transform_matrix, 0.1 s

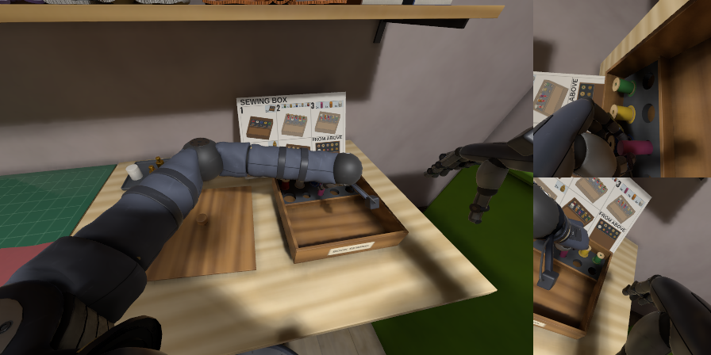R 494 -225 1036, 0 0 -100, 94 34 0, 96, tips 15 -12 123, 21 106 124, 4 106 125, -13 107 122, -28 104 102. L 619 5 866, 20 41 -89, -92 38 -4, 6, tips 15 -32 124, 16 -61 125, 7 -45 62, -10 -43 56, -22 -42 51. Base. Head 20 42. Camera 129 28 1306, 70 25 -67, 34 -94 0
right matrix: -0.343 0.939 -0.002 0.494 0.939 0.343 -0.003 -0.225 -0.002 -0.003 -1.000 1.036; gripper: 0.096; thumb: 0.015 -0.012 0.123; index: 0.021 0.106 0.124; middle: 0.004 0.106 0.125; ring: -0.013 0.107 0.122; little: -0.028 0.104 0.102
left matrix: -0.321 -0.925 0.204 0.619 -0.831 0.378 0.407 0.005 -0.454 -0.039 -0.890 0.866; gripper: 0.006; thumb: 0.015 -0.032 0.124; index: 0.016 -0.061 0.125; middle: 0.007 -0.045 0.062; ring: -0.010 -0.043 0.056; little: -0.022 -0.042 0.051
base: 0.000 0.000 0.000
head: 0.348 0.731

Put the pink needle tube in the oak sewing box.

right matrix: -0.343 0.939 -0.002 0.494 0.939 0.343 -0.003 -0.225 -0.002 -0.003 -1.000 1.037
left matrix: -0.321 -0.925 0.204 0.619 -0.831 0.378 0.408 0.005 -0.454 -0.039 -0.890 0.863; gripper: 0.000; thumb: 0.016 -0.044 0.121; index: 0.017 -0.051 0.122; ring: -0.011 -0.043 0.055; little: -0.021 -0.041 0.051
head: 0.347 0.733
